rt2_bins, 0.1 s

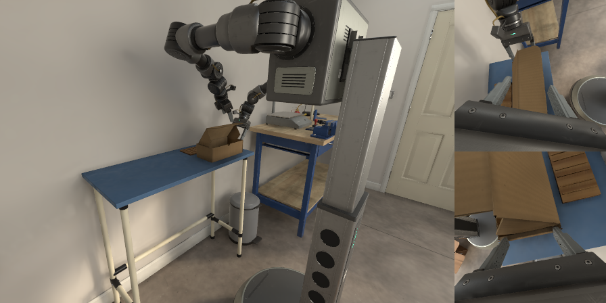R 603 -279 91, 1 51 -86, 100 -2 0, 90. L 546 -125 249, 16 -59 -79, -89 27 -38, 75. Base. Camera -235 777 431, 62 -72 -31, -75 -66 3

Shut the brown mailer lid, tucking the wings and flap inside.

0 128 128 128 128 128 128 46 132 124 127 135 137 138 80 128 128 128
